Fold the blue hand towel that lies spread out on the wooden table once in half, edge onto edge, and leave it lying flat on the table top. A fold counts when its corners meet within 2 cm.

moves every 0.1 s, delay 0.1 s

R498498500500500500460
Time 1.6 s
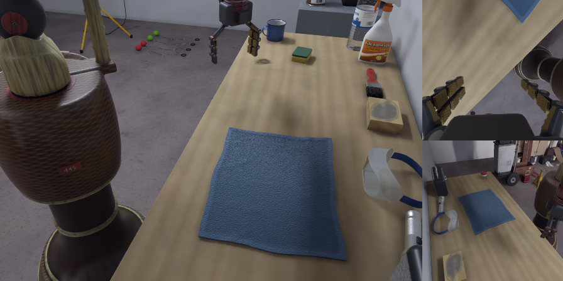C539 R513617508500600500413499451132e435482481

R497499492500500500460
R495500479500500499460
R493501464
R492501452500499500500
R491503446500499500460
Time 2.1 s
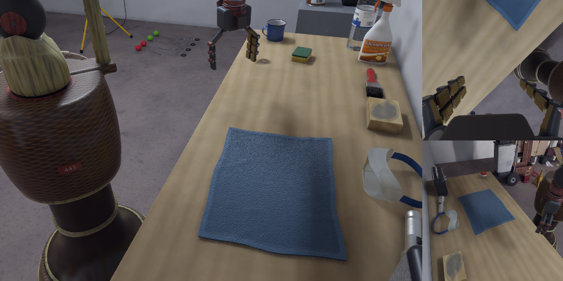C539 R511618495500600501413500450121e433480474

R491503446499499500460
R491503447499499500460
R491503447499499500460
R490503446499499500460
R491503446499499500460
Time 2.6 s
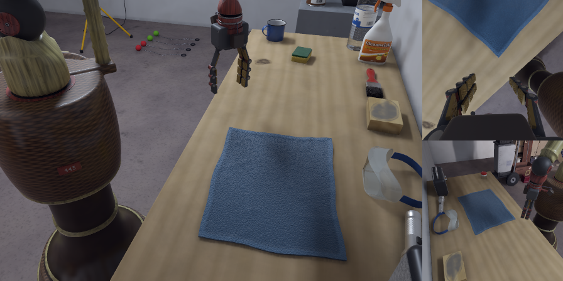C539 R507620466500600501414501449076e430478462

R491503446498499500460
R490504445498499500465
R490504446
R491503446
R491503446499499500500
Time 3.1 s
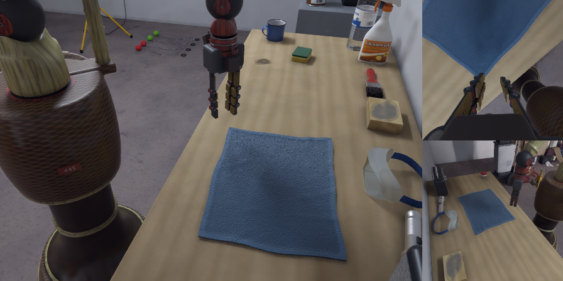C539 R502623437500600501415500448032e430478449

R491504446
R491505446
R492504446499499500500
R491504446
R491505446
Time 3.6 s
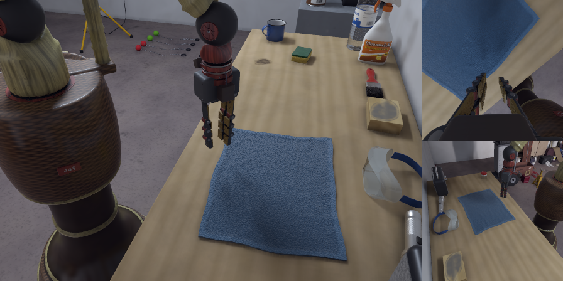C539 R498626408500600501416501446032e430481436

R491506446498499500500
R492506446
R491507446499499500500
R491508446499499500500
R492509449
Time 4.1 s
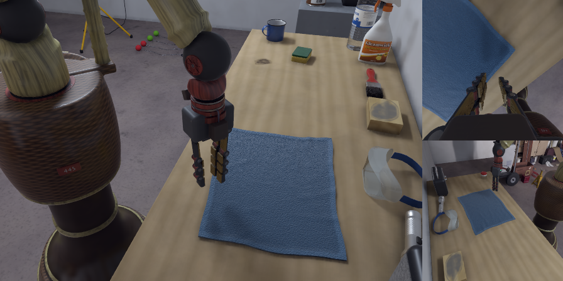C539 R494631380500600501416501445032e431487421

R493509454499499500500
R494510464
R495511476
R497508488
R499503496
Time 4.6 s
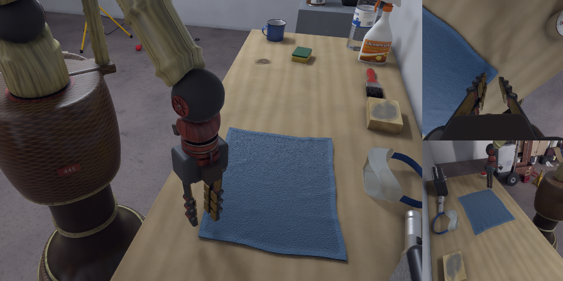C539 R492637363500600501417500444032e433493411

hold
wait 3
R498498500
R498497501
R498496501
R498497501
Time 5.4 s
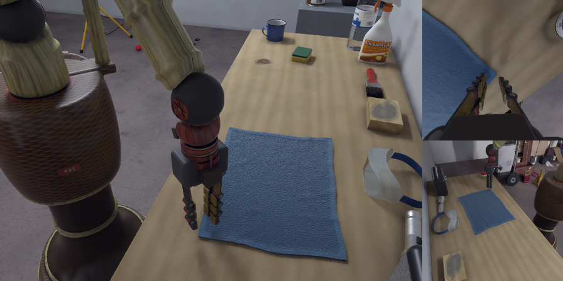C539 R492637363500600500417500444032e433493411

hold
hold
hold
R499501500
R499503500500499500500
R499504499
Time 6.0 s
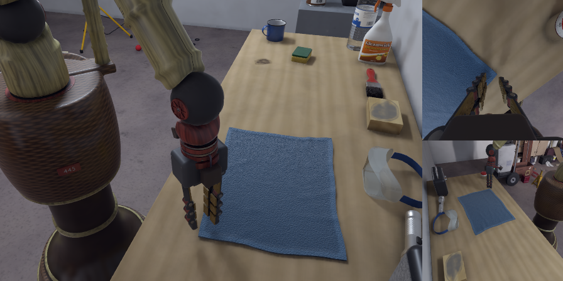C539 R491638363500600500417500444032e433494410

R500504499
R500504499
R499504499
R499503499
R499504499499499500500
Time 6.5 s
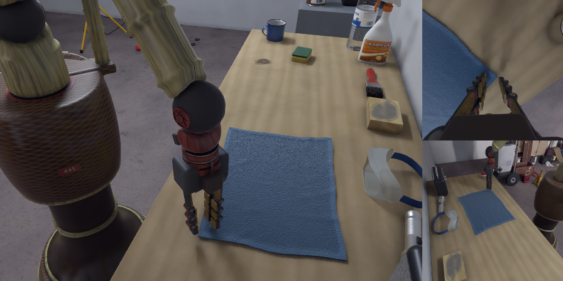C539 R492641362500600500417500444032e435496409

R500504499
R499504500
R499504499
R499504500
R499504500
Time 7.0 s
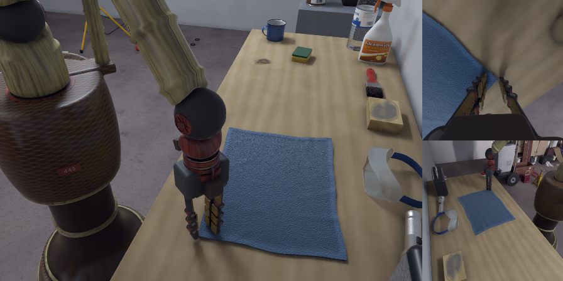C539 R492644361500600500418499443032e436498408

R499503500
R499503500
R499504501
R499498500
hold
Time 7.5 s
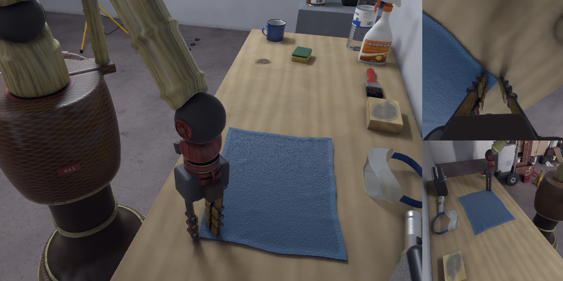C539 R492645361500600500418500443032e436499408

R498499500
R498499501
hold
hold
R498501501
R499504501500500500490
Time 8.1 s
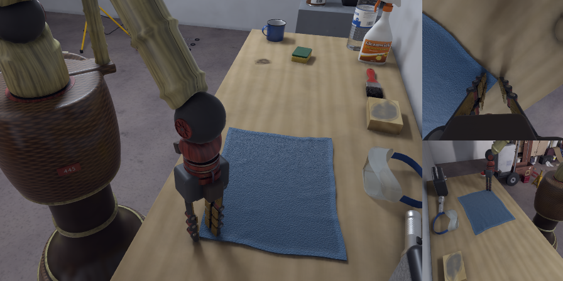C539 R492645361500600500418500443032e436499408

R500503502500500500490
R501503503500500500490
R503503504
R503502504
R503502504500500500490
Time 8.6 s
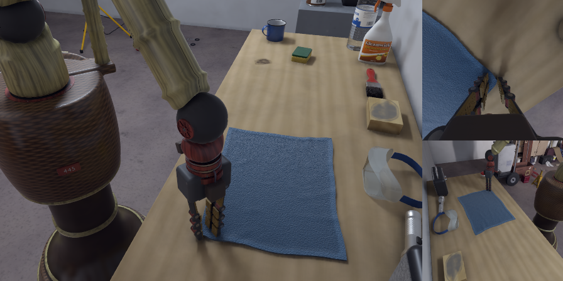C539 R494646362500600500418500443021e437500408

R502502504500500500490
R501502503500500500490
R499501502500500500494
hold
hold
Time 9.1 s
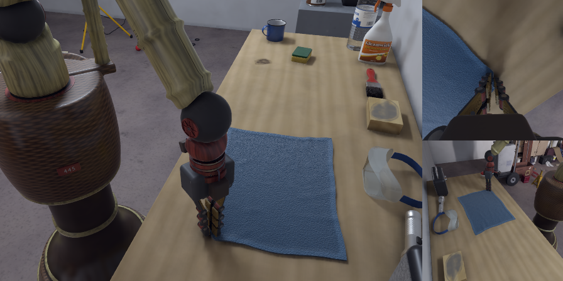C539 R495646363500600500418500443005e438500409

hold
hold
R499487503
R499473506
R501459513
R502453522
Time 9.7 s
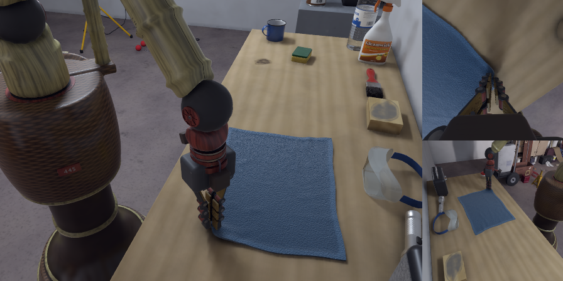C539 R495637366500600500418500443005e435494413

R505454531
R506459538
R507466543
R508470546
R509476549501499501500
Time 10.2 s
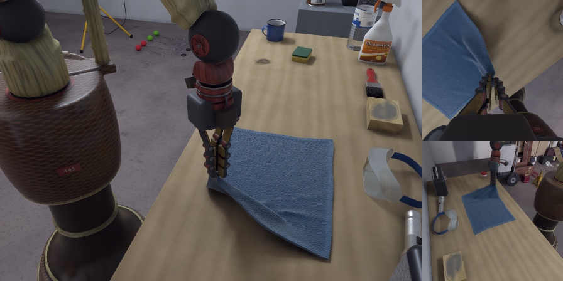C539 R499617386500600499418500443005e428481428

R509481551501496501500
R509487553501486500500
R509492554501476500500
R509497555501471500500
R509502554501470500500
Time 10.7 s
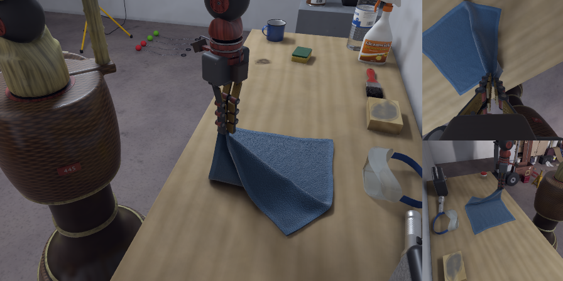C539 R505612413500600499438499422005e427476441

R509507553501470500500
R509512552501469500500
R509519550501469500500
R508522545500472500500
R504515528501482500500
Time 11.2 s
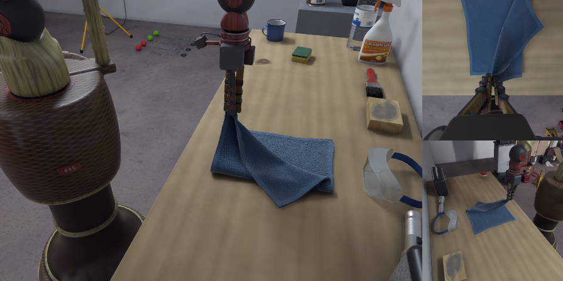C539 R510620439499600499487499401005e433479451

R500505511501493499500
hold
hold
hold
R500499501
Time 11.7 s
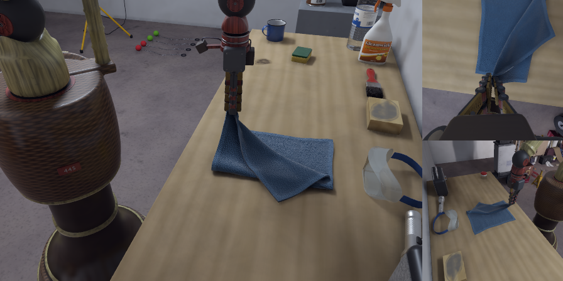C539 R510621442500600500493500400005e433480452

R501499501
hold
hold
hold
hold
R501506509500494500500
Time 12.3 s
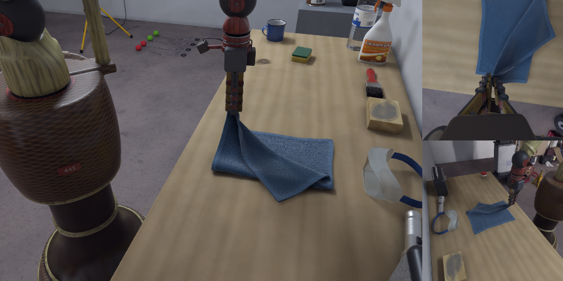C539 R510621442500600500493500400005e434480452

R503515518500488500500
R504522522500485500500
R503525521500483500500
R502528517500482500500
R501528513500483499500
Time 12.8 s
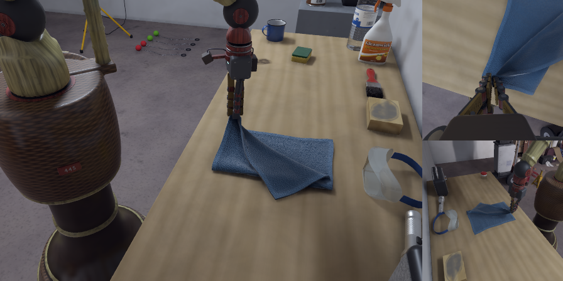C539 R513634452499600500520500402005e442487456

R500524507500486499500
R499517503500490499517
R499508501
R499502501501498500500
hold
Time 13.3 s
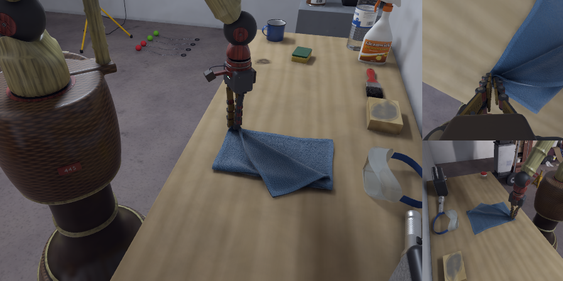C539 R513642454500600500535500406008e446491456

hold
hold
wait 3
R498498500
R497497499
hold
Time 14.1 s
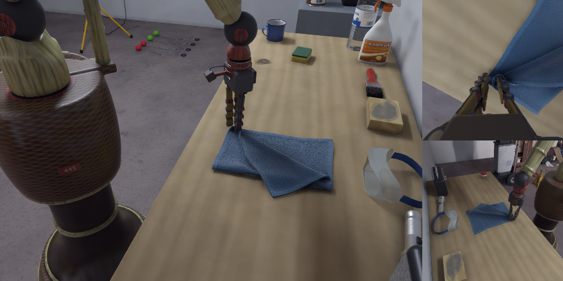C539 R513642454500600500535500406022e446491456

hold
hold
R497499510499500500509
R496499521
R495499529500500499500
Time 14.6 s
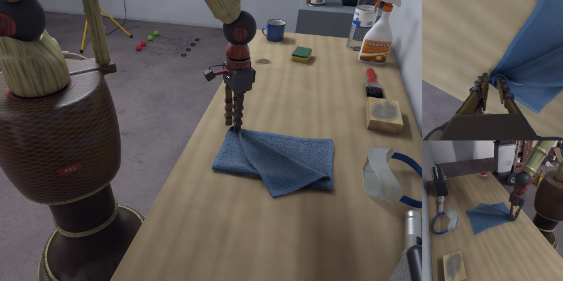C539 R512642457500600500535500406022e445491459

R495496530500501499500
R496487520500504500500
R499478505500507500500
R506473481501511500500
R510475462501514500500
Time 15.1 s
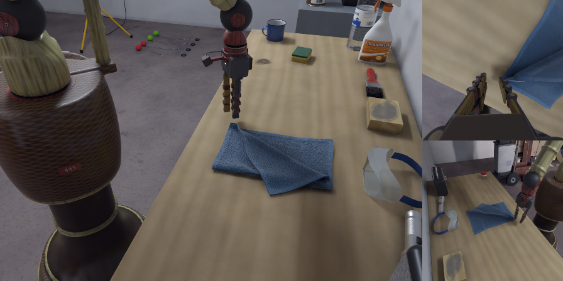C539 R512635463500600499526499403031e442487461

R514480451501515500500
R514486449500515500500
R514490449499515500500
R513493449499515500500
R514494449499515500500
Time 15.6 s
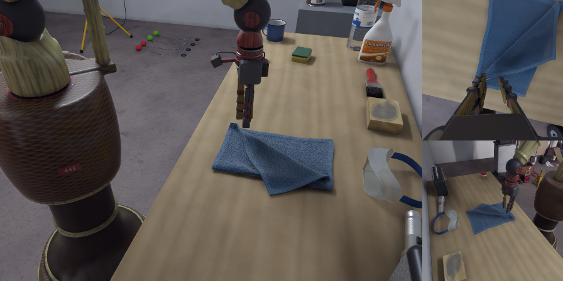C539 R521628436500600500499500400031e443487448

R513498448499515500500
R514500448499514499500
R514503449499514499500
R514507450499515500500
R513510451500515500500
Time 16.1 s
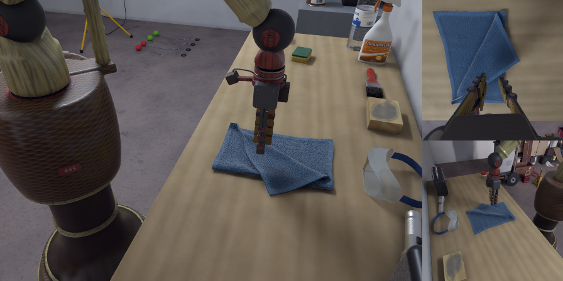C539 R528630409500600500472500404031e450495434

R512515456500514499500
R509519464499512499500
R506519477498509499500
R503516489499506499500
R500509497499504499500
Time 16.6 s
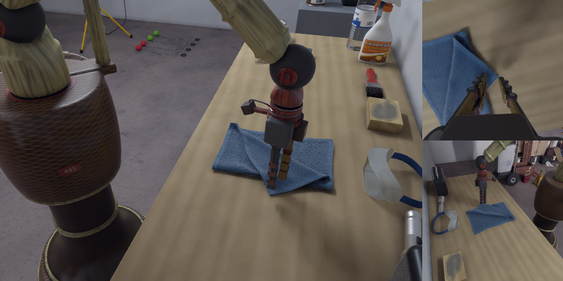C539 R534640392500600500454500411031e456506425

hold
R498498501
hold
R499499500
R499501500500501500500
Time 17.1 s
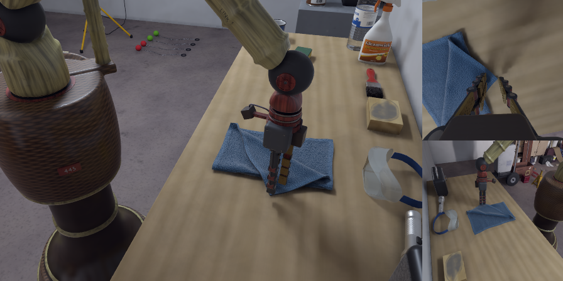C539 R533641392500600500452500412031e456506425

R498503501500502500500
R497504501500503500500
R497504501500503500500
R498504500500502500500
R499504500
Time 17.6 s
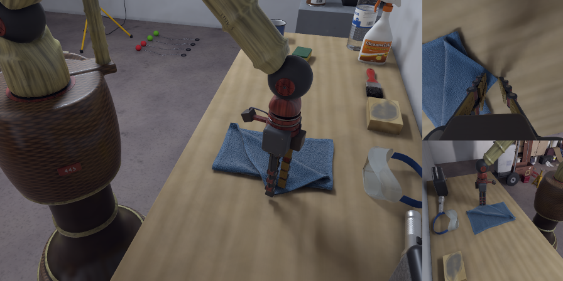C539 R533644392500600500448500414031e457508424

R499504501
R499503501
R498498501
hold
hold
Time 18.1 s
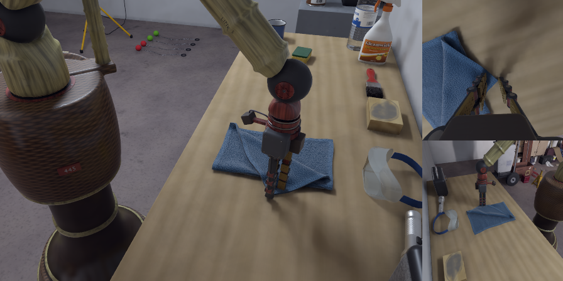C539 R533645392500600500448500414031e457509424

hold
hold
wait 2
R499501500
R499503501500500500490
R500503502500500500490
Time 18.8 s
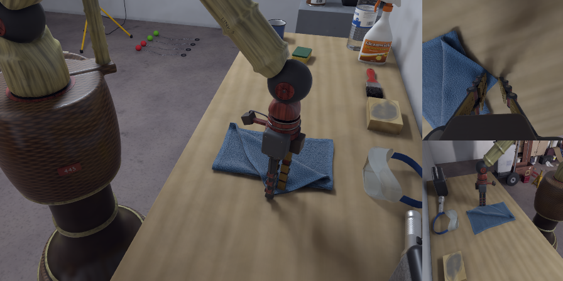C539 R533645392500600500448500414031e457509424

R500503503500500500490
R501503505
R502502505
R501502505499500500490
R501502505500500500490
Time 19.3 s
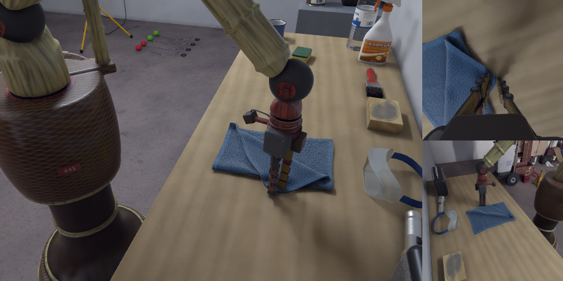C539 R534646394500600500448500414017e458509425

R500501503500500500492
R499501502500500500495
hold
hold
R500489502
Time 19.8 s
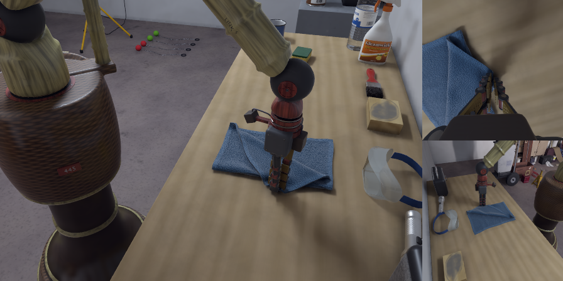C539 R535646395500600500448500414005e458510425

R503475505500501500500
R510463512499503500490
R516458520499505500500
R522463527500505500500
R527469530501505500500
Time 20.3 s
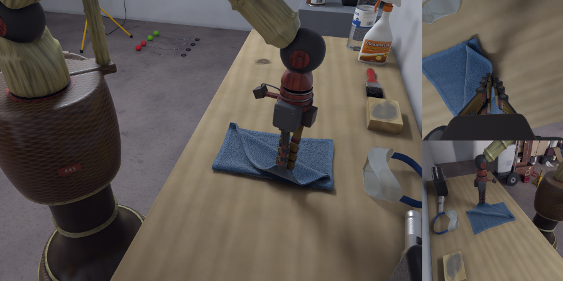C539 R542630403501600499443500418004e457503431

R530478532501505500500
R533483534500505500500
R533490536500505500500
R533495537500505499500
R532502537500505499500
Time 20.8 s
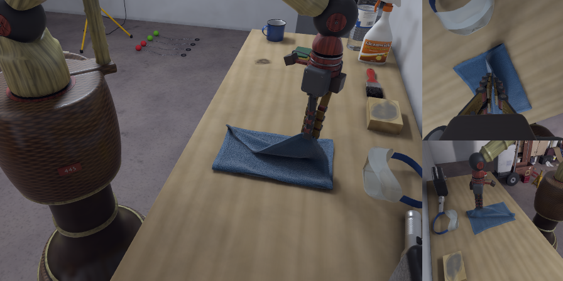C539 R560623421499600499436499423004e465509440

R531509536500505499500
R530518533500505499500
R527525530501505499500
R520530523501505499500
R513531516500504499500
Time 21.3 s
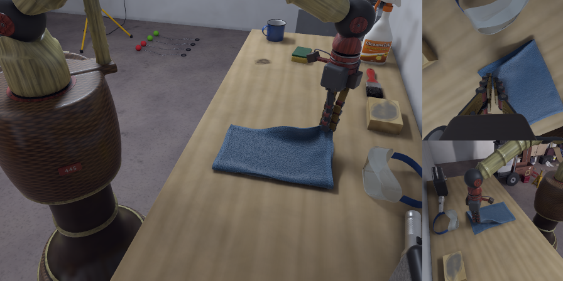C539 R575634437499600500430499429004e477526448

R506526508500503499500
R502517503500502499518
R499507501
R498501501500501499500
hold
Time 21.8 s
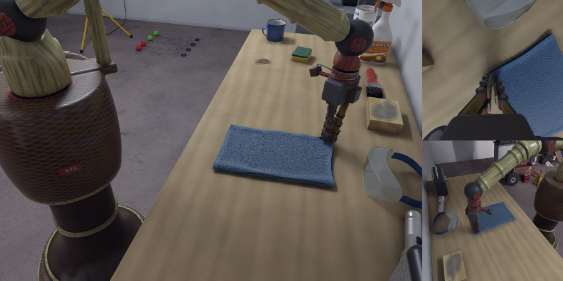C539 R577643439500600500427499431009e479533449

hold
hold
hold
hold
R503497508500500500509
R509497516
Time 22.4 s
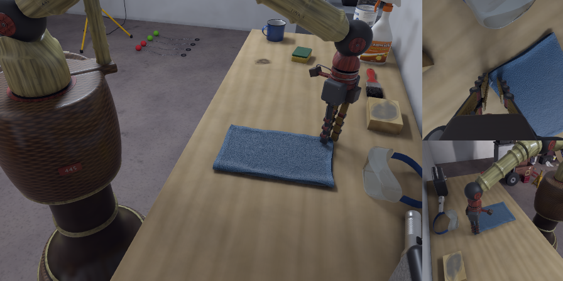C539 R577643440500600500427500431022e480534450

R514497524
R515496526
R512487521
R507474514
R501458504
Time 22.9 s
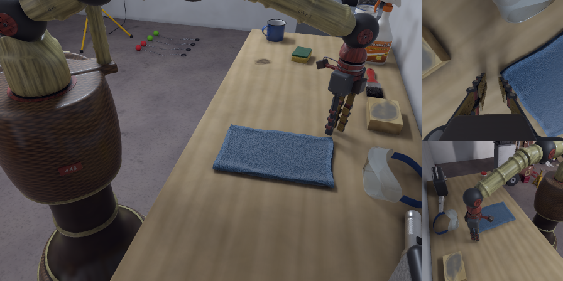C539 R585640451499600499427499431031e483541455

R496448497
R494443492
R493446491
R494457493
R496468496
